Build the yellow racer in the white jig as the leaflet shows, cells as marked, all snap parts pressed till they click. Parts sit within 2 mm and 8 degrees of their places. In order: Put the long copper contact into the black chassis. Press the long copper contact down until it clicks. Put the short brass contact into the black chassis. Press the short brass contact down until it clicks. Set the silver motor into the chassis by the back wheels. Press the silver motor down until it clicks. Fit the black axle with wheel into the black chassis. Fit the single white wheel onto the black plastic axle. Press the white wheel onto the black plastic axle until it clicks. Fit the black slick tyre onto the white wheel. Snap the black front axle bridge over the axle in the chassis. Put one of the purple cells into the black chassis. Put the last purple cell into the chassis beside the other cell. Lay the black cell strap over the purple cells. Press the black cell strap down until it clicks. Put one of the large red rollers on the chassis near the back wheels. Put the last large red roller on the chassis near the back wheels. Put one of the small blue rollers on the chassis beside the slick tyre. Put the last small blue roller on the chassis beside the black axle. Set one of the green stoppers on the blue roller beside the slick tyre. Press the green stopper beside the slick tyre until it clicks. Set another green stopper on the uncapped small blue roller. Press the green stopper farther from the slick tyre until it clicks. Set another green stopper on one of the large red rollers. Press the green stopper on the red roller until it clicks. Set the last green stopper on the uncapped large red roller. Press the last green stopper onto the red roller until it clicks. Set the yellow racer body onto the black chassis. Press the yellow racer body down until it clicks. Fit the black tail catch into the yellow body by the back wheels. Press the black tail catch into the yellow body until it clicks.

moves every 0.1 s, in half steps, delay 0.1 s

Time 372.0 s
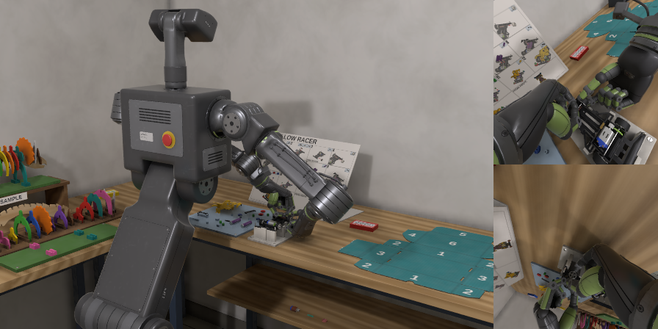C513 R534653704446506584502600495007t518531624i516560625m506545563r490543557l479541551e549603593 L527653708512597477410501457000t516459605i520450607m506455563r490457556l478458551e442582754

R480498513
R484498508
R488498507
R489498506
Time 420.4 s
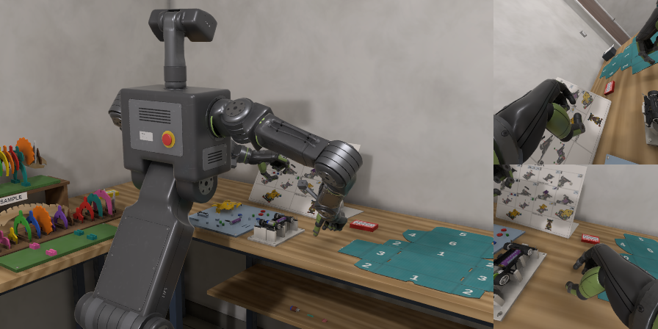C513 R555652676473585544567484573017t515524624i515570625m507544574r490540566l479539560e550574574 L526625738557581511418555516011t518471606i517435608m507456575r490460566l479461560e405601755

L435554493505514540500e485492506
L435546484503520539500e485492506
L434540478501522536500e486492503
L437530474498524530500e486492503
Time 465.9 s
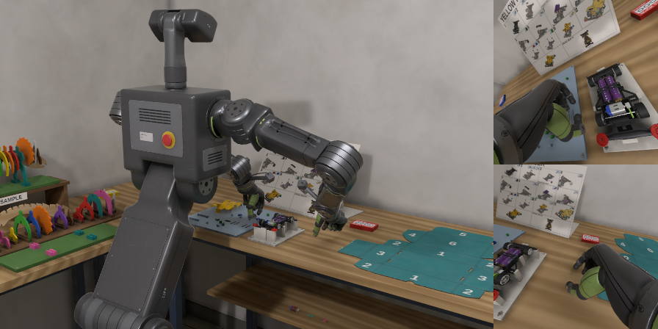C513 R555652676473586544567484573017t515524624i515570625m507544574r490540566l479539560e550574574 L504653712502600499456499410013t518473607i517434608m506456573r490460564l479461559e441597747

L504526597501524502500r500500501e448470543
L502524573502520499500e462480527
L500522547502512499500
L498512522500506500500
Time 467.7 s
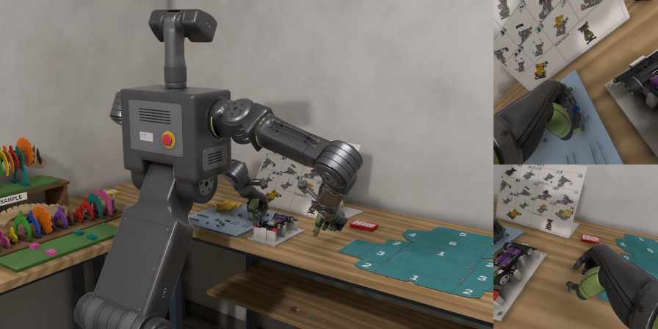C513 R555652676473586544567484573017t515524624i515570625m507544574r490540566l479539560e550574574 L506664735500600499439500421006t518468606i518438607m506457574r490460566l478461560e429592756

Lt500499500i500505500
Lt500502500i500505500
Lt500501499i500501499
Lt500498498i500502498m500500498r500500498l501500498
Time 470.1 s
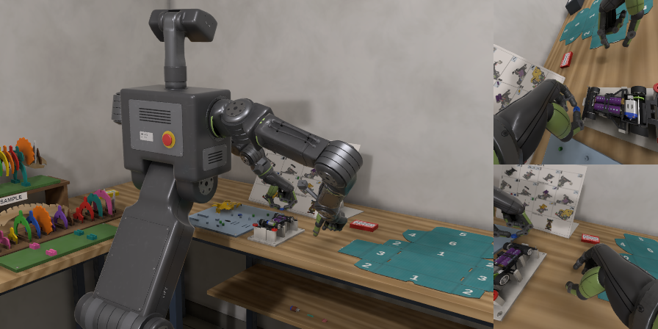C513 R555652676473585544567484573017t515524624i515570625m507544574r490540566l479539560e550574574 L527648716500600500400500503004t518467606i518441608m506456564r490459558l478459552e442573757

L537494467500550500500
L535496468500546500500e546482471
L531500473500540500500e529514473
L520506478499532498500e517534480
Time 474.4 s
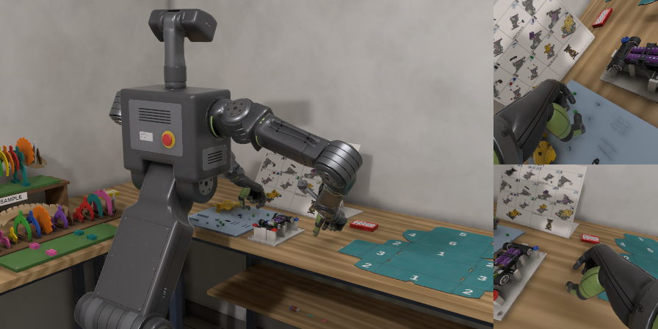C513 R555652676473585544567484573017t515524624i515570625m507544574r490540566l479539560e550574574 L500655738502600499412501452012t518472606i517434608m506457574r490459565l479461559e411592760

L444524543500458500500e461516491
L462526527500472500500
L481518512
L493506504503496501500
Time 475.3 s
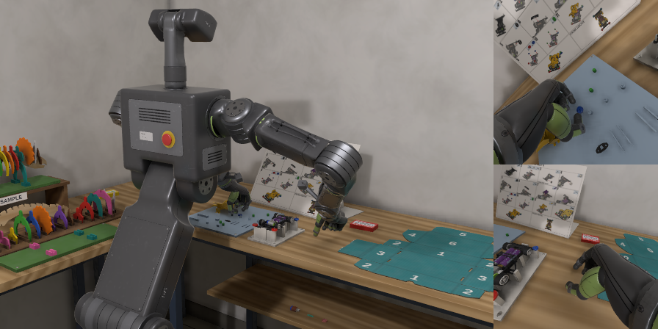C513 R555652676473585544567484573017t515524624i515570625m507544574r490540566l479539560e550574574 L489661747501600500429501429012t518472606i517434608m506457574r490459565l479461559e401596758

L503516496
L501512497
hold
hold
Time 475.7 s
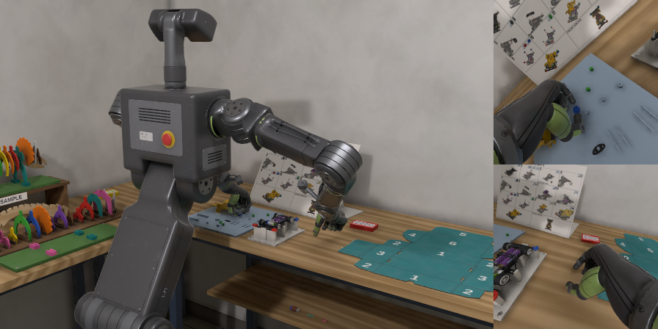C513 R555652676472585544567484573017t515524624i515570625m507544574r490540566l479539560e550574574 L490663746501600499429500430012t518472606i517434608m506457574r490459565l479461559e402598758

L497498499
Lt500495500i501505500
hold
Li501505500
Li500505500
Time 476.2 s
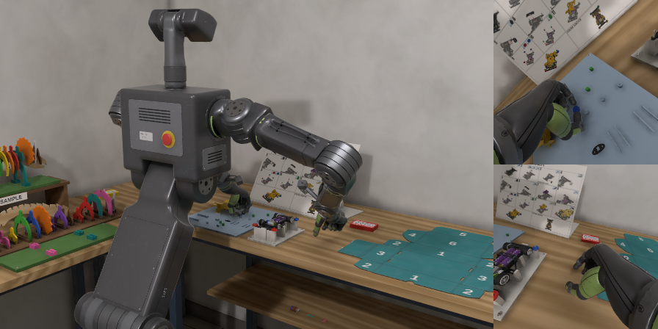C513 R555652676472586544567484573017t515524624i515570625m507544574r490540566l479539560e550574574 L490663746501600499429500430006t518468606i518438608m506457574r490459565l479461559e402598758

Lt500499500i500505500
Lt500499500i500505500
Lt500501499i500501499
Lt500498498i501503497m500500498r500500498l500500498
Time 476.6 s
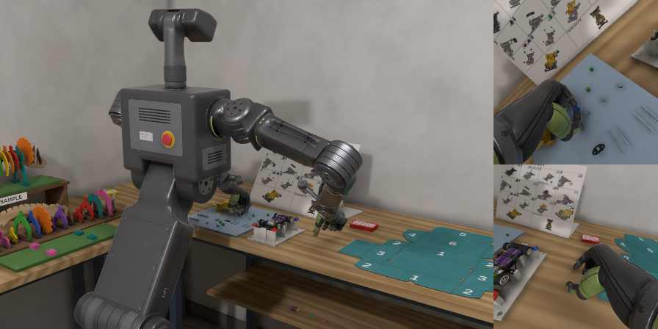C513 R555652676473586544567484573017t515524624i515570625m507544574r490540566l479539560e550574574 L490663746501600499429500430004t518468607i518442609m507457574r490459565l479461559e402598758

Lt500497498m500500497r500500497
Lt500495498i501504498m500500497l501500497
Lt500496498m500500497r500500497
Lm500500497r500500497l501499498
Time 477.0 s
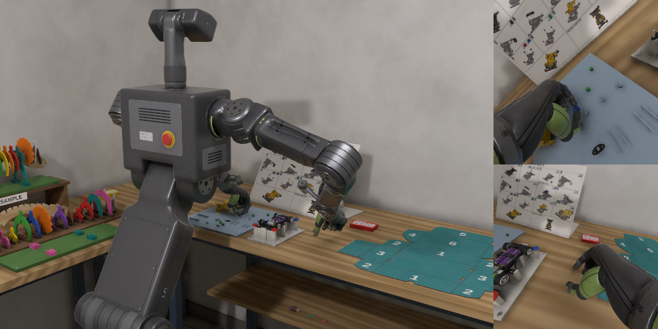C513 R555652676473586544567484573017t515524624i515570625m507544574r490540566l479539560e550574574 L490663746501600499429500430004t518467606i519441608m507457571r490459563l479461557e402598758

Lm500500497l500500498
L498496501m500500497r500500497l500500498
L498486501
L503476496500502500500m500500497r500499498l500499498
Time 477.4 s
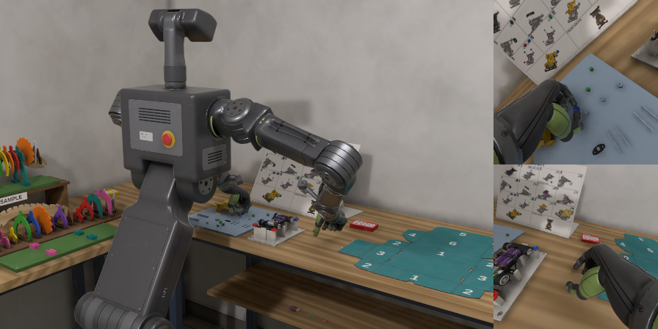C513 R555652676473586544567484573017t515524624i515570625m507544574r490540566l479539560e550574574 L490663746501600499429500430004t518467606i519441608m507456567r490459560l479460554e402598758

L519468481500508500500
L540466463500514500500
L562466447500520500500m500499499r500499499l500499499e566492501
L578466434500526500500e584492497
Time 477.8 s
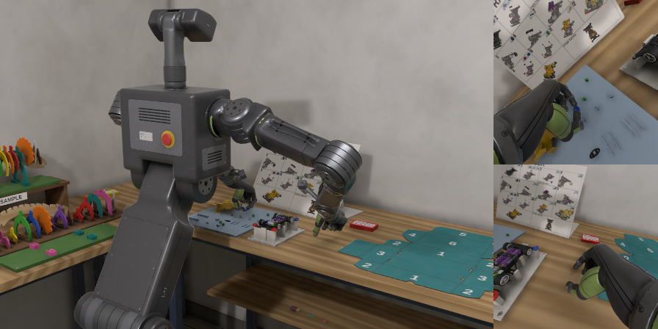C513 R555652676473586544567484573017t515524624i515570625m507544574r490540566l479539560e550574574 L496657741501600499424500436004t518467606i519441608m507456565r490459558l478459553e406596758

L584466429500530500500e589494489
L582468428500528500500e588492483
L576470433499526498500e582488480
L563476444501522497500
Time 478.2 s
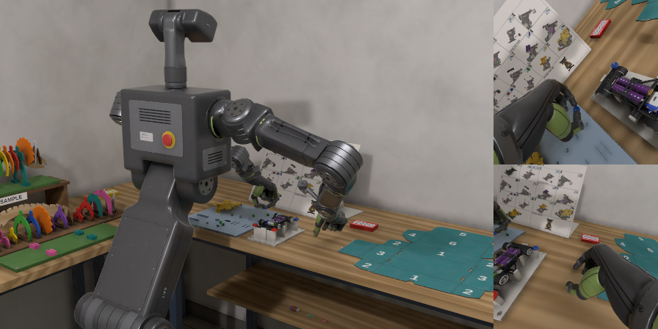C513 R555652676472585544567484573017t515524624i515570625m507544574r490540566l479539560e550574574 L515650725501600499412500453004t518467606i519441608m507456564r490458557l478458552e425595756

L541496462502514499500
L521514480500508500500
L505514493
hold
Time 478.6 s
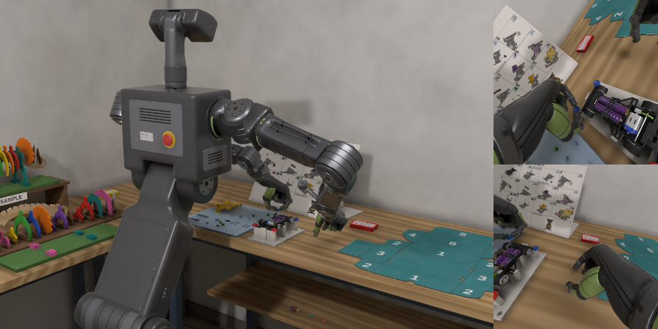C513 R555652676472585544567484573017t515524624i515570625m507544574r490540566l479539560e550574574 L523650718500600500407500462004t518467606i519441608m507456564r490458557l478458552e436594752

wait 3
L497498499
hold
L495500498
hold
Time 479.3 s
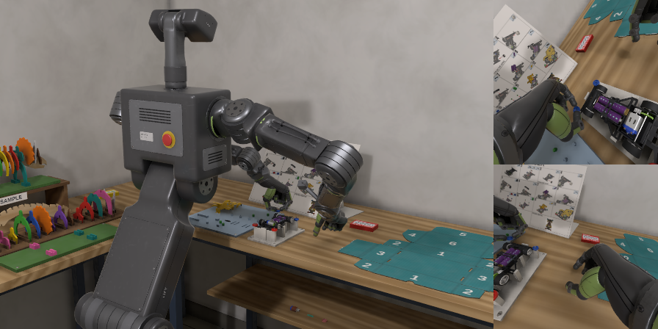C513 R555652676473585544567484573017t515524624i515570625m507544574r490540566l479539560e550574574 L523650718501600500407501462004t518467606i519441608m507456564r490458557l478458552e435595752

L497500499
L498500501
L497502499
L497504499
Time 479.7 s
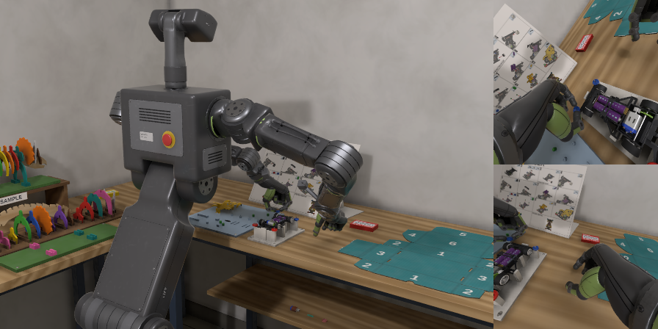C513 R555652676473586544567484573017t515524624i515570625m507544574r490540566l479539560e550574574 L523651718501600500407501462004t518467606i519441608m507456564r490458557l478458552e435595752

L497506499
L497506499
L497506499
L497506499
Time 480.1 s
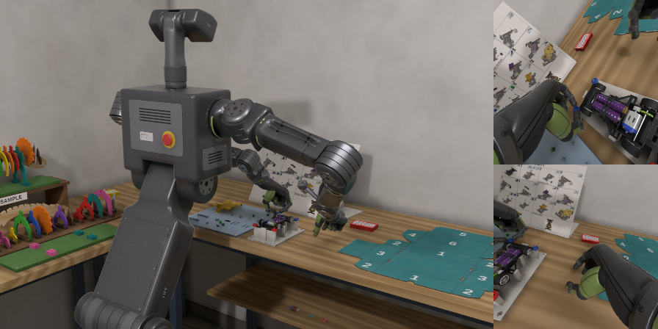C513 R555652676473586544567484573017t515524624i515570625m507544574r490540566l479539560e550574574 L523653718501600500407501462004t518467606i519441608m507456564r490458557l478458552e435596751

hold
hold
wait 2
Lt500499500i500503499
L498494501t500501500i500501500
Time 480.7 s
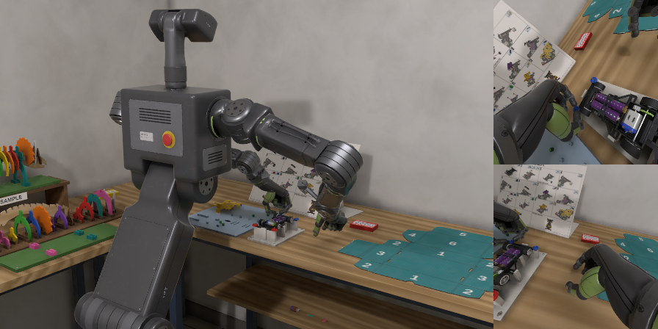C513 R555652676472586544567484573017t515524624i515570625m507544574r490540566l479539560e550574574 L523654718501600500407501462004t518467606i519441608m507456564r490458557l478458552e435596751

L498486501t500502500i500498500
L495482507t500504501i500496500
L487490536t500502500i500495500m500500501r500500501l500500501
L480504569m500501505r500501504l500500502e462482527
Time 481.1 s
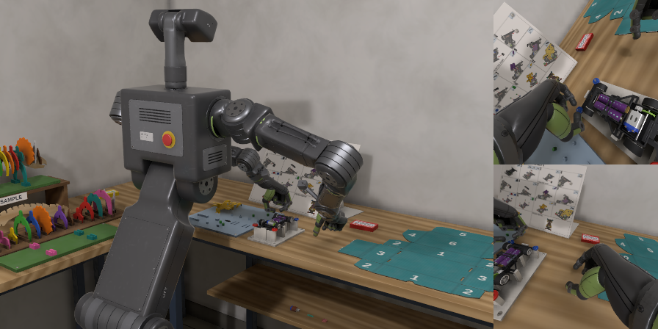C513 R555652676472585544567484573017t515524624i515570625m507544574r490540566l479539560e550574574 L522651719501600500407501462008t518470607i518438608m507456564r490458557l478458552e435595752

L472520594m500500506l501502505e451482531
L468530603i499500500m500500506l500501503e448488525
L473532586m500500505r500500502e458496515
L482528557r500500502l500500502e476500506
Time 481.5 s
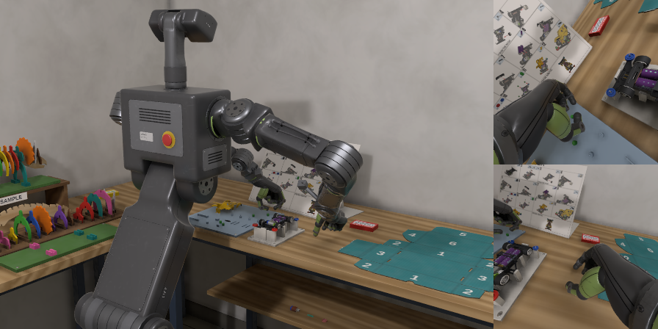C513 R555652677473586544567484573017t515524624i515570625m507544574r490540566l479539560e550574574 L517656740501600500408501462009t518470606i518436608m507456571r490459561l478460556e425592758

L492518527e489502501
L496504509i500500499m500500501r500500502e496500502
Lr500500502l500500501
hold
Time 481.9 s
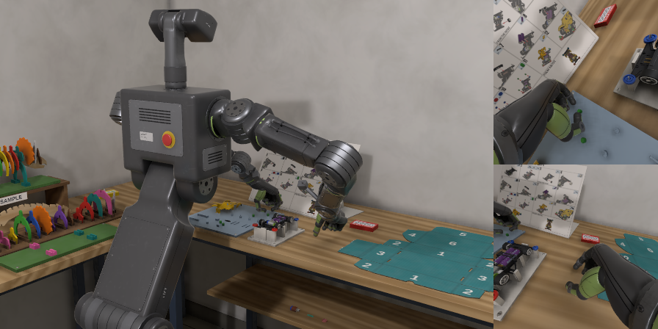C513 R555652676472586544567484573017t515524624i515570625m507544574r490540566l479539560e550574574 L516660745501600500407501462009t518470606i518436608m507456574r490459564l478460558e421592759

Lr500500502
Lr500501501l501501501
L499500498
L498508496
L496516497501502497500
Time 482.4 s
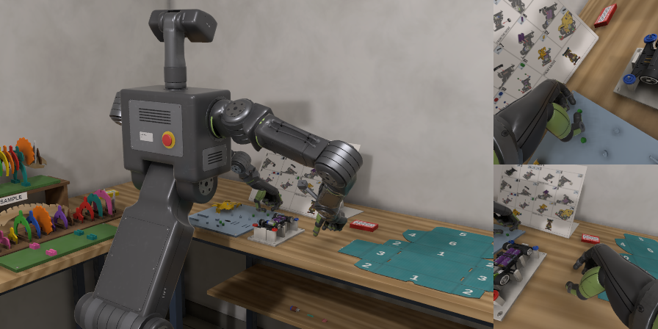C513 R555652676472586544567484573017t515524624i515570625m507544574r490540566l479539560e550574574 L516660745501600500407501462009t518470606i518436607m507456574r490460566l479461559e421592759

L497512499
L497504499500500500500
hold
hold
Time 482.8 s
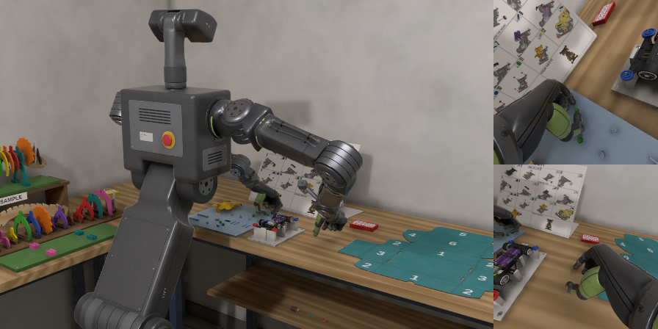C513 R555652676473586544567484573017t515524624i515570625m507544574r490540566l479539560e550574574 L516663745501600500407501463009t518470606i518436607m507456574r490460566l479461559e421594758

Lt500495500i501505500
hold
hold
Li500505500
hold
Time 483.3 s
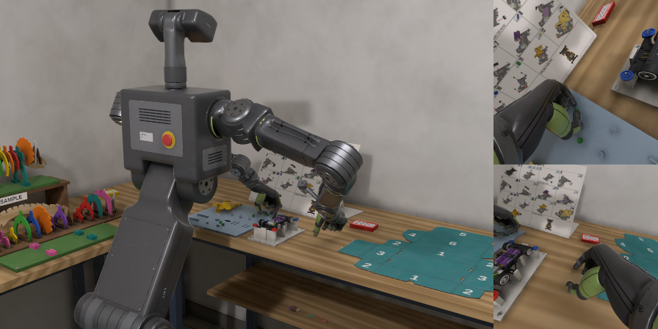C513 R555652676473586544567484573017t515524624i515570625m507544574r490540566l479539560e550574574 L516663745501600500407501463002t518466606i519441608m507456574r490460566l479461559e421594758

Lt499499500i500505500
Lt500498500i501505500
Lt500497500i501505500
Lt500500499i500501499
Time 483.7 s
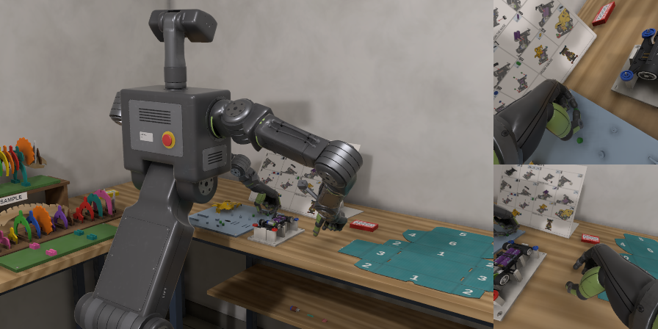C513 R555652676473585544567484573017t515524624i515570625m507544574r490540566l479539560e550574574 L516662745501600500407501463000t518465607i519445608m507456574r490460566l479461559e421594758

Lt500497497i500503497m500500498r500500498l500500498
Lt501496497i501504496m500500497r500500497
Lt501495497i501505497m500500497l501500497
Lt501495498i501505498m500500497r500500497
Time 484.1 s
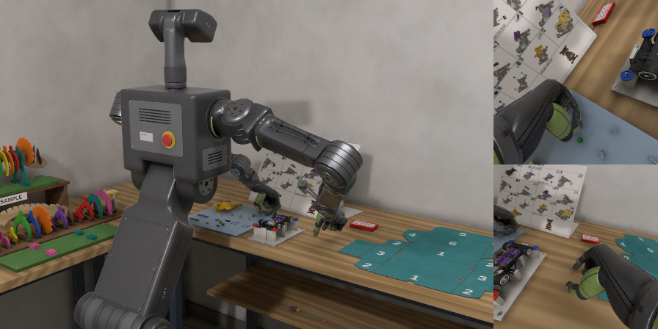C513 R555652676472585544567484573017t515524624i515570625m507544574r490540566l479539560e550574574 L516663745501600500407501463000t517465606i519446608m507456572r490460564l479461558e421594758

Lm500500497r500500497l501499497
Lm500500497
L497496499m500500497r500500497l500500498
L499488498m500500497l500500498
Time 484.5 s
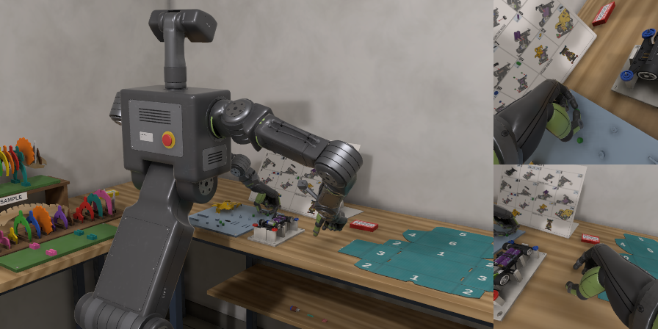C513 R555652676473585544567484573017t515524624i515570625m507544574r490540566l479539560e550574574 L516662745501600500407501463000t518465606i519446608m507456568r491460561l479460555e421594758

L503478492500502500500m500500497r499499497l500500498
L515472472500510500500
L529468451500520500500m500499497l500499498
L541466428500528500500e551480494
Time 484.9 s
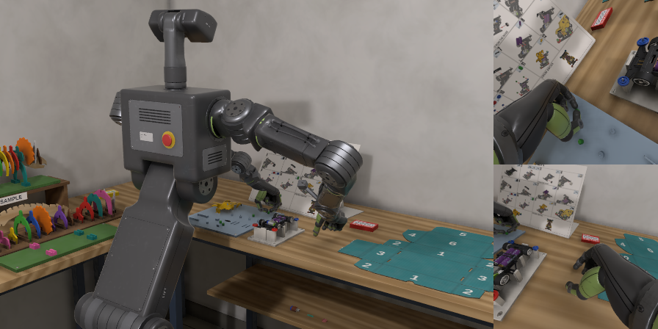C513 R555652677473586544567484573017t515524624i515570625m507544574r490540566l479539560e550574574 L517659742501600500406501466000t518465606i519446608m507456565r490460558l479460553e423592758

L550466415500532500500r500499499l500499499e563478487
L555464408500536500500e568480480
L554466406500536500500e570480474
L547474414500532500500i501505497r500499499e567482472
